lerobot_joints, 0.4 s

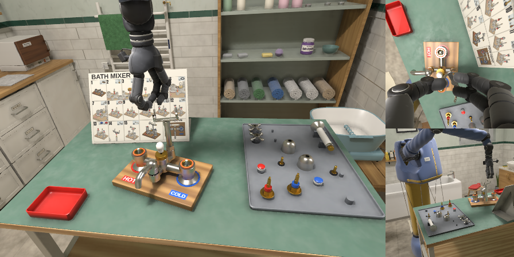R joints 116 11 -118 85 -69 27 -147, 844 32 254, 1 1 -100, 64 -77 0, 12, tips 0 -18 159, 15 16 160, -15 17 160. Torso joints 702. Base. Camera 227 148 552, 78 -31 -54, -40 -92 -6
{"j1.pos": 116.4, "j2.pos": 10.7, "j3.pos": -118.1, "j4.pos": 85.1, "j5.pos": -69.0, "j6.pos": 27.0, "j7.pos": -146.7, "grip.pos": 8, "thumb_x.pos": 0.0, "thumb_y.pos": -18.1, "thumb_z.pos": 158.8, "index_x.pos": 15.2, "index_y.pos": 16.2, "index_z.pos": 160.1, "middle_x.pos": -15.2, "middle_y.pos": 16.7, "middle_z.pos": 160.2, "t1.pos": 701.5, "forward.pos": 0.0, "left.pos": 0.0, "turn_left.pos": 0.0}

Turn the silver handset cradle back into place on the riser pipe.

{"j1.pos": 120.1, "j2.pos": 12.3, "j3.pos": -121.3, "j4.pos": 88.1, "j5.pos": -66.2, "j6.pos": 29.4, "j7.pos": -167.6, "grip.pos": 8, "thumb_x.pos": 0.0, "thumb_y.pos": -18.1, "thumb_z.pos": 158.9, "index_x.pos": 15.2, "index_y.pos": 16.3, "index_z.pos": 160.1, "middle_x.pos": -15.2, "middle_y.pos": 16.4, "middle_z.pos": 160.0, "t1.pos": 702.5, "forward.pos": 0.0, "left.pos": 0.1, "turn_left.pos": 0.0}
